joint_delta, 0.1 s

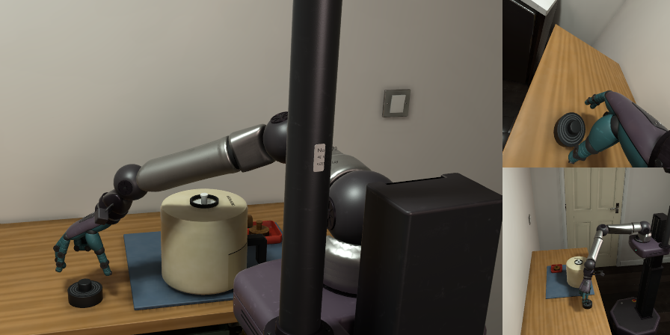R joints 6 89 66 65 -77 32 -3, 636 345 78, 0 0 -100, 52 86 0, 94, tips 14 -8 124, 24 102 126, 6 101 125, -10 40 66, -22 39 59. Torso joints 882. Base. Camera -693 472 778, 88 -34 -33, -35 -93 3

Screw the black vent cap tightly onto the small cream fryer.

R495515491490496487497494t501506501i500497500m500497500r500500500l501500500 B500500500
